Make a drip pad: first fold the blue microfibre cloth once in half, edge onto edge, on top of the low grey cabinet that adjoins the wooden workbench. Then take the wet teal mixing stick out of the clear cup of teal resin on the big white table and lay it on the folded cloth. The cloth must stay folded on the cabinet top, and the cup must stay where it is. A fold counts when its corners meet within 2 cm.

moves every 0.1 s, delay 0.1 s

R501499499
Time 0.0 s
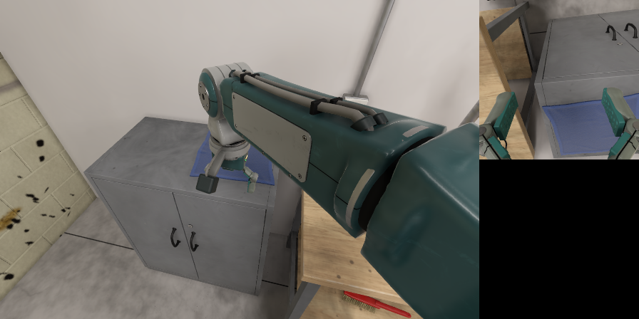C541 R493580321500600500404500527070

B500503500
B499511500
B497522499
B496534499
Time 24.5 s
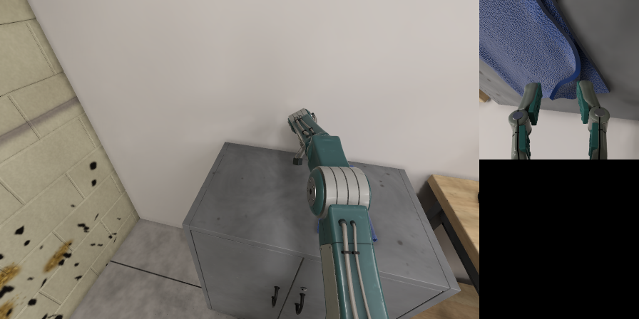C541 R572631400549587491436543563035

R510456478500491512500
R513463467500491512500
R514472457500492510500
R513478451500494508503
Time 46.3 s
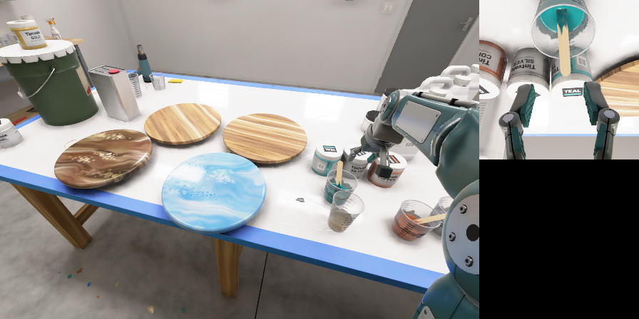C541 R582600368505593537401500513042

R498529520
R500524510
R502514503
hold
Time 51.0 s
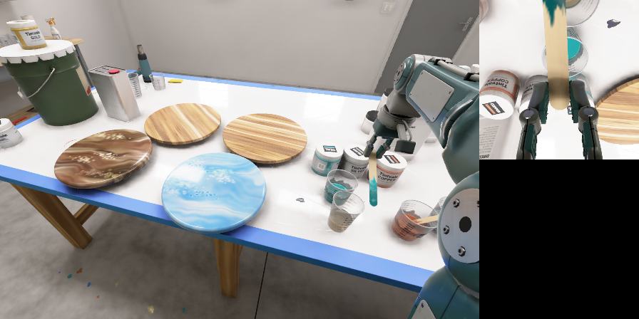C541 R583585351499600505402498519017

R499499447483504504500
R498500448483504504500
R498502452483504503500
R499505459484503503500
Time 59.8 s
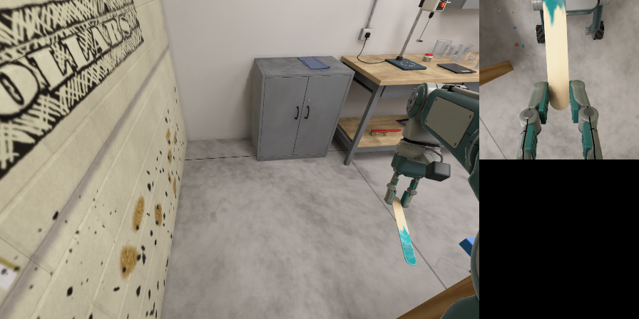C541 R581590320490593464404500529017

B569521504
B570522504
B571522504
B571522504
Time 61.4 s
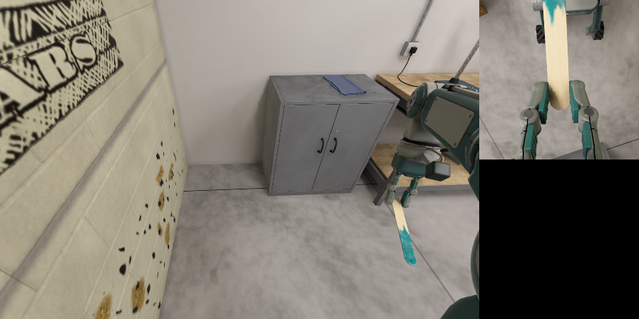C541 R581590320490593464404500529017

B535511502
B529509501
B524507501
B518505501
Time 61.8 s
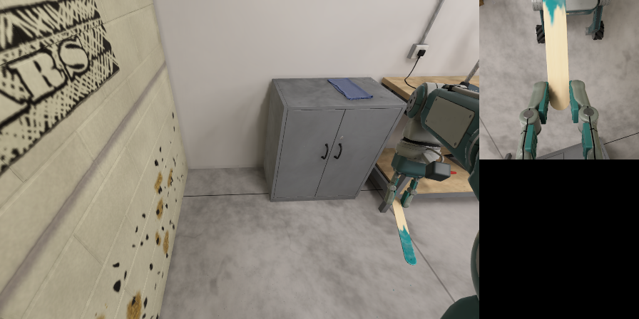C541 R582590320490593464404500529017

B513504501
B507502501
B503500500
B504497501
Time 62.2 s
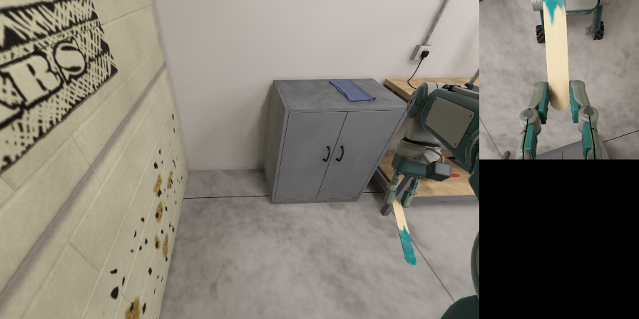C541 R582590320490593464404500529017

B511494502
B518490504
B525487505
B530484506
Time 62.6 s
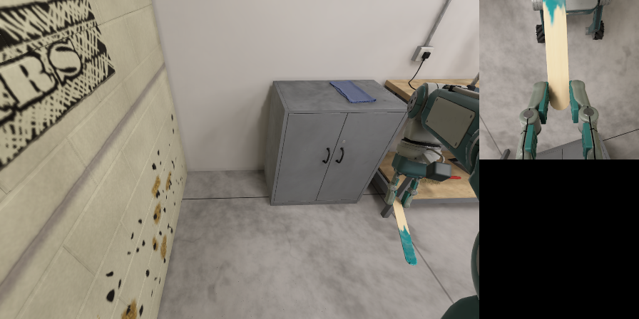C541 R582590320490593464404500529017

B536481507
B541478508
B546476509
B550473509
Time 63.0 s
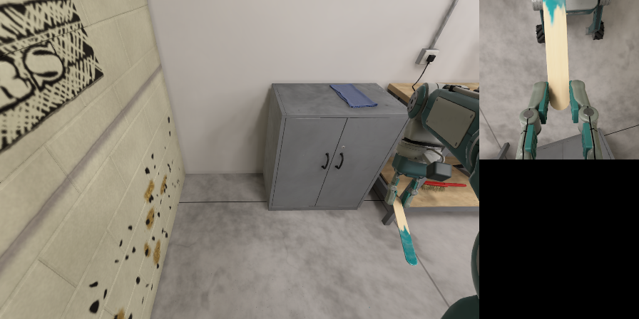C541 R582590320490593464404500529017

B553471510
B557470511
B559469512
B562467512
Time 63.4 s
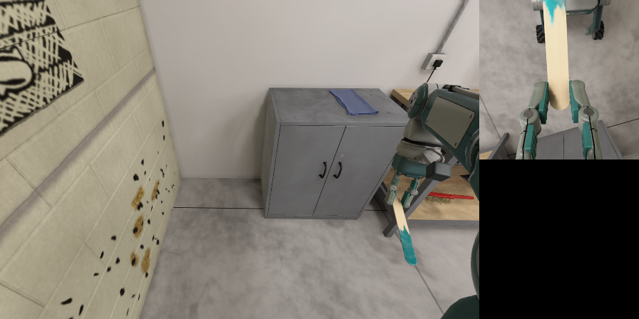C541 R582590320490593464404500529017

B563466512
B564466513
B565466513
B564466513
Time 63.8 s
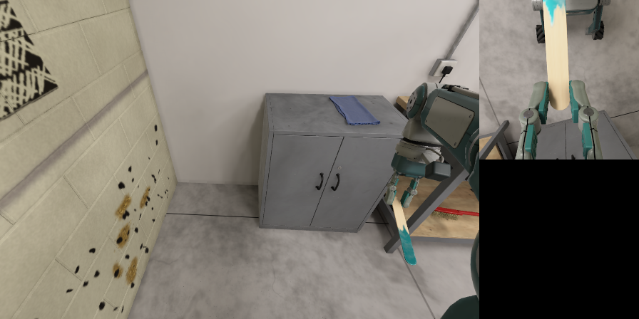C541 R581590320490593464404500529017

B563466512
B561467512
B559469512
B556470511
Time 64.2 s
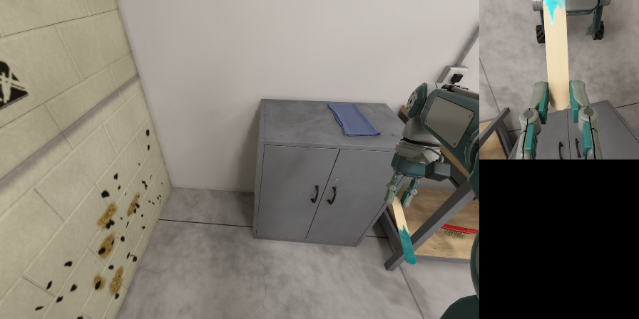C541 R581590320490593464404500529017

B552472510
B548474510
B544477509
B540479508
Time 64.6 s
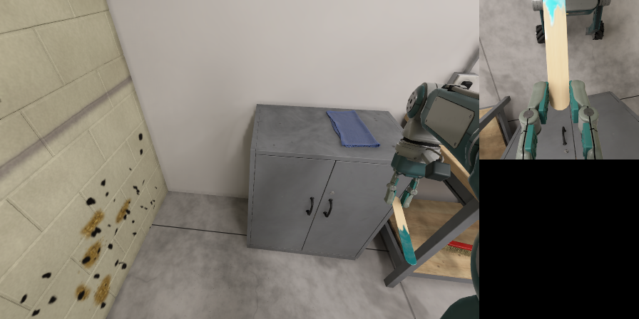C541 R581590320489593464404500529017

B534482506
B528485505
B522488504
B516491503
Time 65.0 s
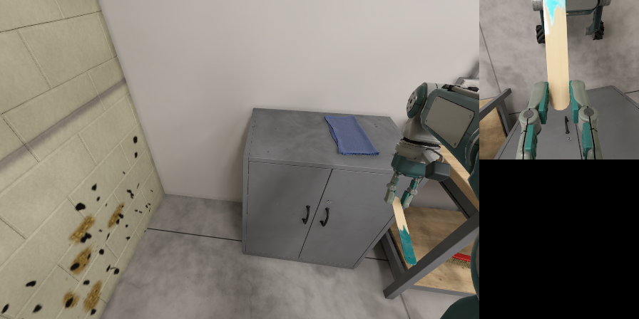C541 R581590320489593464404500529017

B509495502
hold
hold
hold
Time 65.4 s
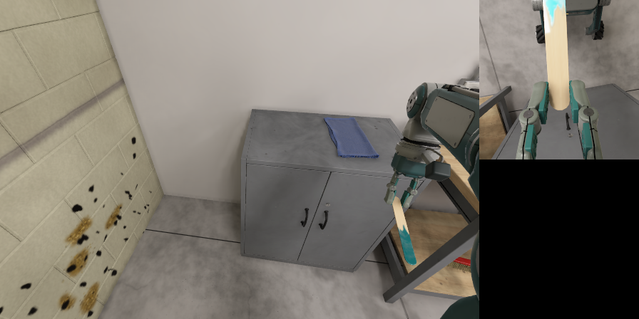C541 R581590320489593464404500529017

hold
hold
hold
hold
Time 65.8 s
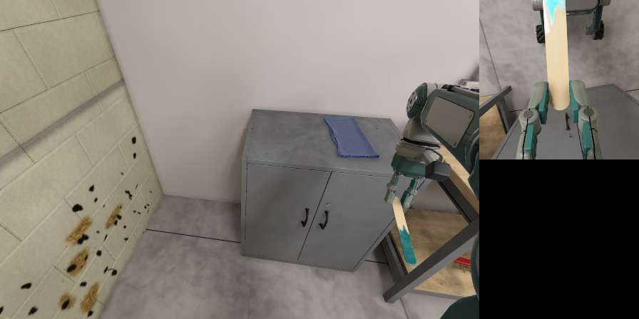C541 R581590320490593464404500529017

hold
hold
hold
hold
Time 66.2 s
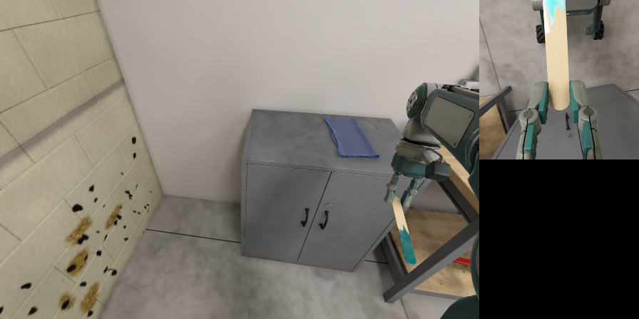C541 R581590320490593464404500529017

hold
hold
hold
hold
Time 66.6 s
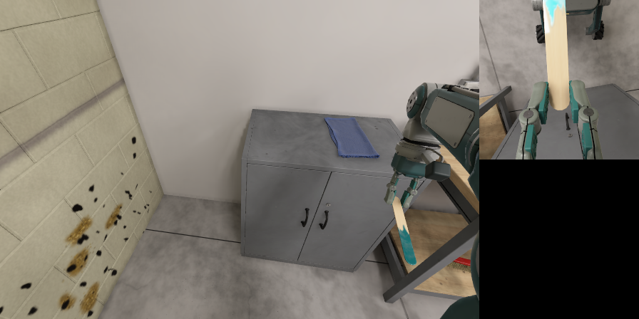C541 R581590320490593464404500529017

hold
hold
B501500500
B507497502
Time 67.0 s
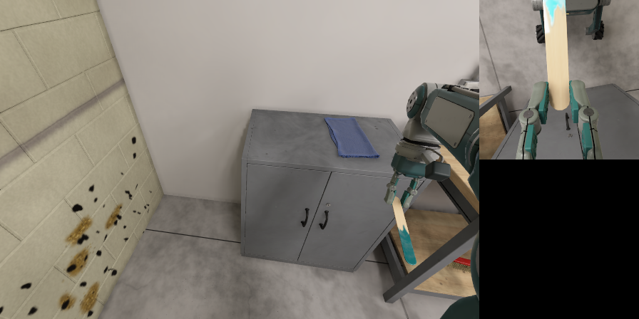C541 R581590320490593464404500529017

B515492504
B525486506
B533481507
B541478509
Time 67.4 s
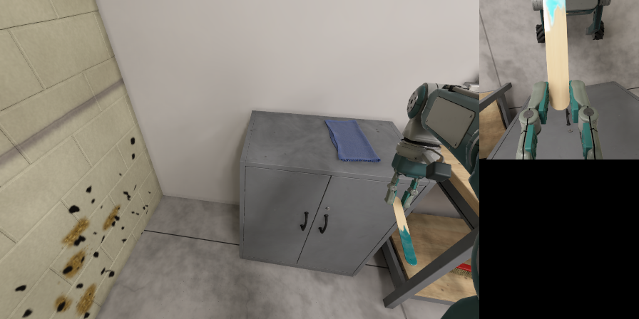C541 R582590320490593464404500529017

B547475511
B552473512
B556471513
B559469514
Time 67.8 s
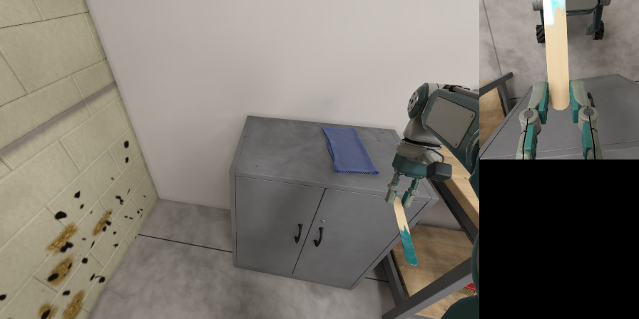C541 R582590320490593464404500529017

B561468514
B562467514
B560468514
B557470514
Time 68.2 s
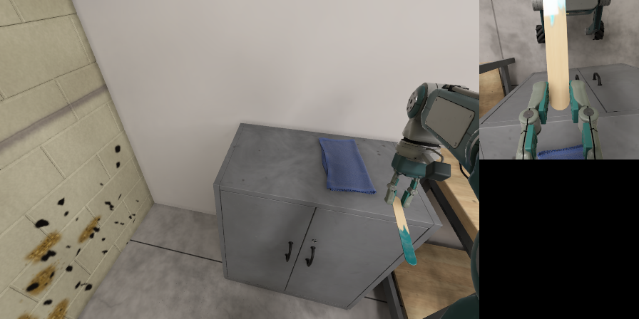C541 R581590320490593464404500529017

B554472513
B549474511
B544477510
B538480509
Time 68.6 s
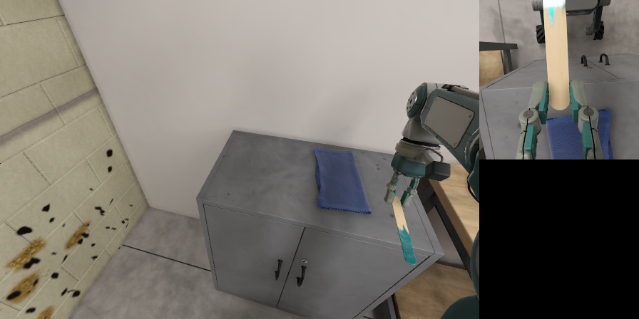C541 R581590320489593464404500529017

B530484507
B521488505
B513493503
hold
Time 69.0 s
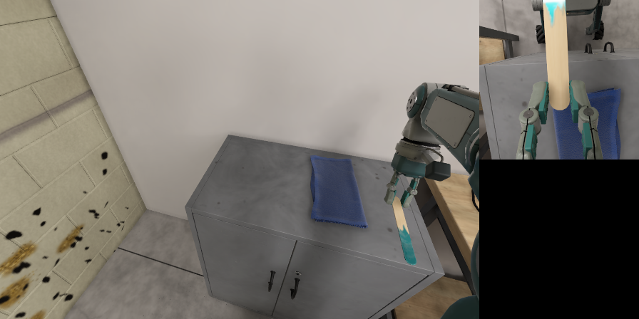C541 R581590320489593464404500529017

hold
hold
hold
hold
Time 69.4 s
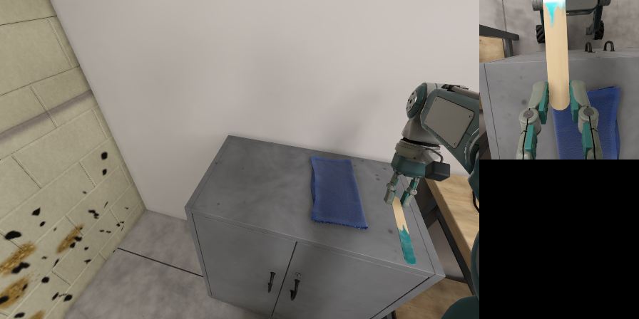C541 R581590320490593464404500529017

hold
hold
hold
hold
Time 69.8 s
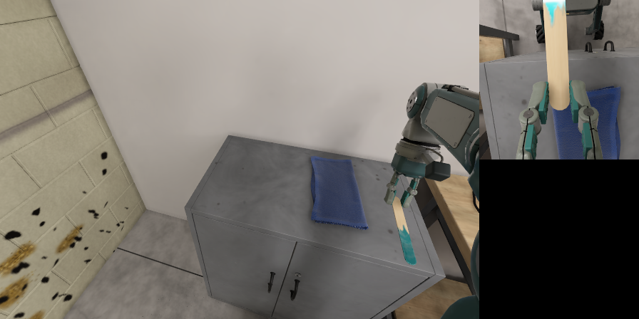C541 R581590320490593464404500529017

hold
hold
hold
hold
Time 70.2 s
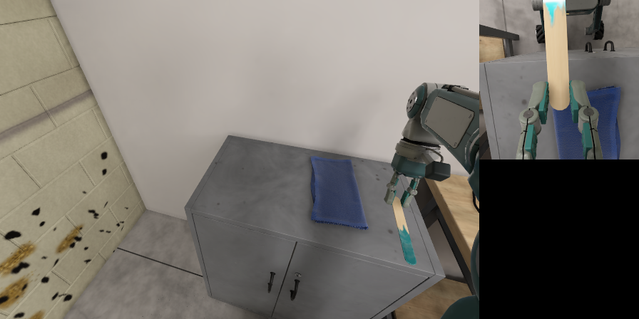C541 R581590320490593464404500529017

hold
hold
hold
hold
